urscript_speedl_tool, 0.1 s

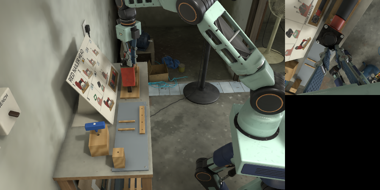R -77 569 942, 0 100 0, 68 0 73, 17. Base. Camera 783, -3 64 77, 100 4 0

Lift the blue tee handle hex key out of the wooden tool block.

speedl(in_tool([-0.013, -0.028, -0.095, 0.00, 0.00, -0.04]), a=5)
rq_move(223)
set_base([0.000, 0.000, 0.00])
